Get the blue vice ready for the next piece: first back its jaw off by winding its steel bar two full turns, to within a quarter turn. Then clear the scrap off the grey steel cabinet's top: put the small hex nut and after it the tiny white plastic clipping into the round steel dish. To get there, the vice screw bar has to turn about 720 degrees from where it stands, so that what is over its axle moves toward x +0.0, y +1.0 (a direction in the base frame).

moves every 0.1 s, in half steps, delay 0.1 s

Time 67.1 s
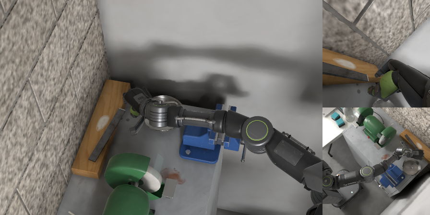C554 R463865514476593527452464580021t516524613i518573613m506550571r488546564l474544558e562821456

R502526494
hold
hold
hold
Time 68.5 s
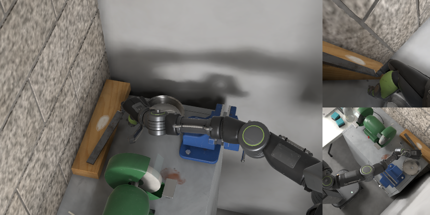C554 R461872510474593524450465579022t516524613i518574613m506550571r488546564l474544558e561825455

R495496468496482502500i500504500e518494520
R498498467496482502500e518490520
R499498470496482502500e518494517
R499496470497480501500
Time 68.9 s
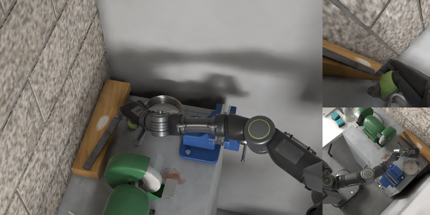C554 R460872503470594518440467573024t516524613i517577613m506550571r488546564l474544558e565823460

R500496468497478501500
R504496469496478502500
R509496470496478502500i499500500
R510496471494478501500i499499500
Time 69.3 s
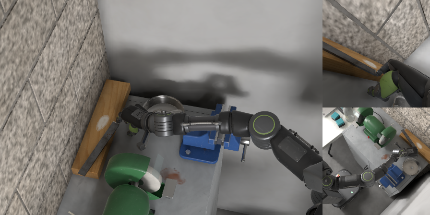C554 R460872498467594512431468565024t516524613i517578613m506550571r488546564l474544558e570823463

R510496471494478501500
R512498472496480502500i500499500
R514498476497482501500
R515498479497486501500i500499500
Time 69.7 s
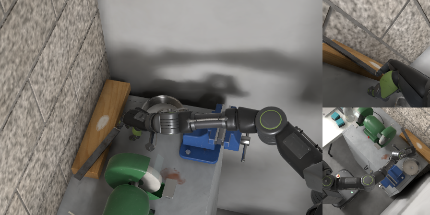C554 R461871493465594505423469556024t516523613i517577613m506550571r488546564l474544558e574822466

hold
R506498492500496500500i500499500
hold
Ri500499500
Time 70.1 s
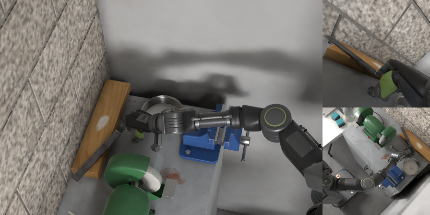C554 R463871491465594502420469552023t516523613i517577613m506550571r488546564l474544558e576822467

hold
R501496503
R499494512
R495494518
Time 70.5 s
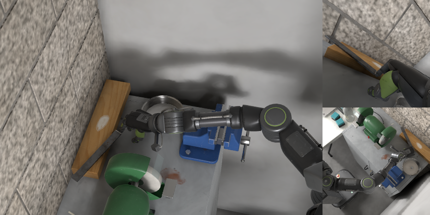C554 R463871492465594502420469552023t516523613i517576613m506550571r488546564l474544558e576822467

R485492519
R477492516
R472490510
R472494498
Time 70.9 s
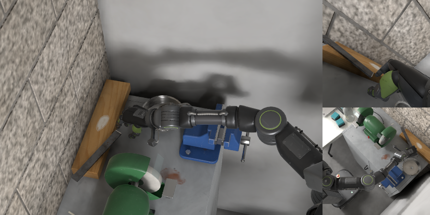C554 R459870495465594502420470552023t516523613i517576613m506550571r488546564l474544558e570823464

R474494485
R483496476
R490498476
R499498477
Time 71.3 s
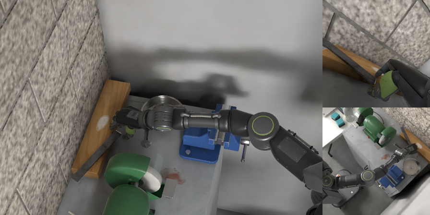C554 R455870492465594502420469552023t516523613i517576613m506550571r488546564l474544558e567823461

R507498483
R513498487
R518500491
R518500488
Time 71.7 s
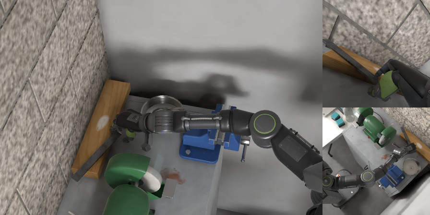C554 R456870490465594502420469552023t516523613i517576613m506550571r488546564l474544558e568822462

R518502488
R516502487e517506514
R517504490
R513504492i500499500
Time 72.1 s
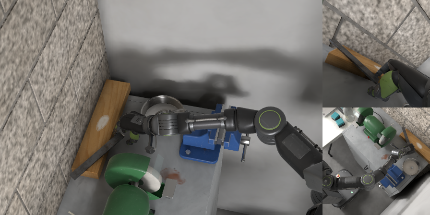C554 R459870488465594502420469552024t516523613i517577613m506550571r488546564l474544558e573822465

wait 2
R502498497
hold
R502498497499500502500i500499500
R500498500496500502500
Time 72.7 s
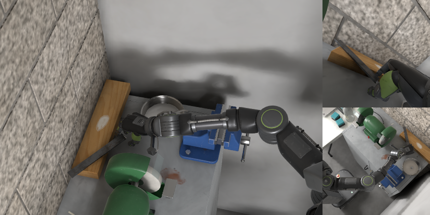C554 R460871488465594502420469552023t516523613i517577613m506550571r488546564l474544558e573822466

R498498503492502502500
R498496503483504503500
R497496501477506506500
R500496500470508509500
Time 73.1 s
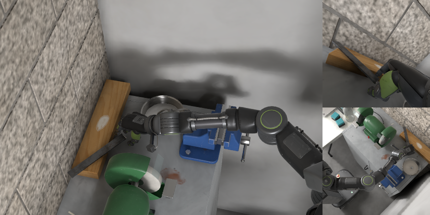C554 R459871488463593493422473556023t516523613i517576613m506550571r488546564l474544558e573823465

R500498500466508508500
R502496501464510510500
R500498500463508508500
R500498500464510510500
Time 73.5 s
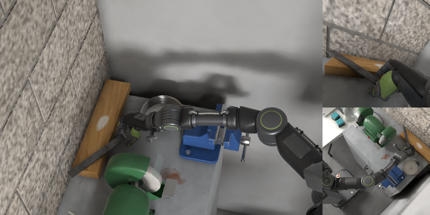C554 R459871488456586475427483566023t516523613i517576613m506550571r488546564l474544558e573824465

R501500498464508510500
R501498498466508508500
R502498501468508507500
R501498498474506506500
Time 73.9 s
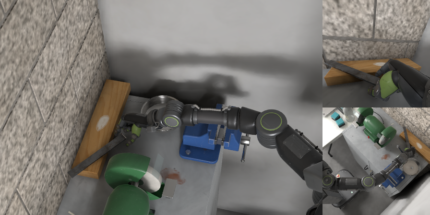C554 R458870488450576458432495573023t516523613i517576613m506550571r488546564l474544558e573827465

R502498497482504505500
R502498497489502502500
R501498498
hold
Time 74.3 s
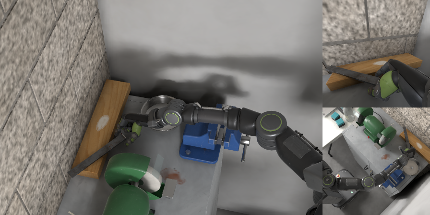C554 R458871488448571453433500574023t516523613i517576613m506550571r488546564l474544558e573829465

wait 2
Rt500504500i501496500
hold
Rt500504500
Rt500504500i500497500
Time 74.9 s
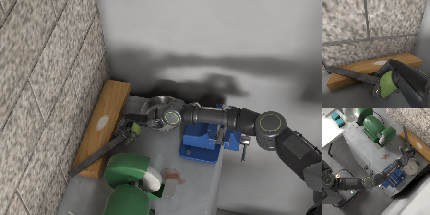C554 R458871488448571453433500574018t516526613i518573613m506550571r488546564l474544558e573829465

Ri500497500
Rt500503500i500497500
Rt500503500i501495499
Rt500504500
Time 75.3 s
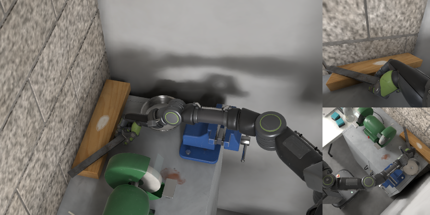C554 R458871488448571453433500574013t516530613i518569613m506550571r488546564l474544558e573829465

Rt500499500i500501500
Rt501511497i501491499m500500499r500500499l500500499
Rt503522492i503480496m500499497r500500497l500500498
Rt504529487i505472491l501500498
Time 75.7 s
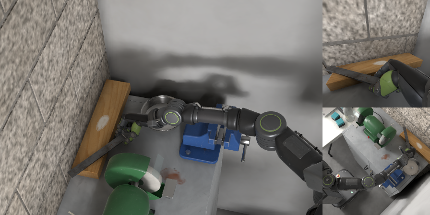C554 R458871488448571453433500574011t516532613i519568613m506550570r488546563l474544557e573829465

Ri504474491m500500497l501500498
Rt504530486i505473490m500500497r500500498l501500498
Rt504530487r500500498
Ri504472490m500500497r500500498l500500498
